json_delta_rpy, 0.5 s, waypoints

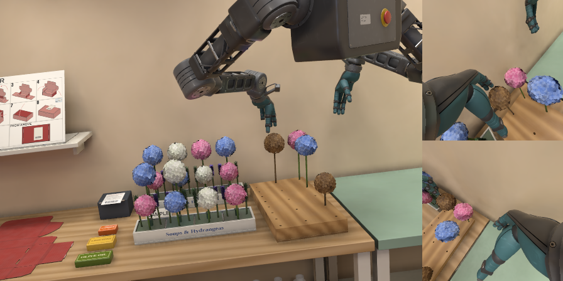R 250 -395 340, -25 49 -84, 77 -43 -48, 96, tips 15 -12 123, 21 106 124, 4 106 125, -13 107 122. L 428 -164 293, -3 -4 -100, -49 87 -2, 95, tips 15 8 124, 24 -101 125, 6 -102 125, -10 -40 66. Base. Camera -635 1067 617, 74 -64 -21, -67 -74 -11

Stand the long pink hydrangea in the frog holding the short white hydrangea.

{"right": {"position": {"x": -0.1, "y": 0.1, "z": -0.1}, "rotation": {"roll": 0.1, "pitch": 0.0, "yaw": 0.0}}, "left": {"position": {"x": -32.6, "y": -128.2, "z": -5.3}, "rotation": {"roll": 2.0, "pitch": -1.8, "yaw": -10.4}, "thumb": {"thumb_x": 0.2, "thumb_y": 0.1, "thumb_z": 0.3}, "index": {"index_x": 0.4, "index_y": -0.9, "index_z": 0.2}, "middle": {"middle_x": 0.0, "middle_y": 0.2, "middle_z": 0.0}, "ring": {"ring_x": 0.0, "ring_y": 0.1, "ring_z": 0.0}}, "base": {"forward": -0.1, "left": -0.1, "turn_left": 0.0}}
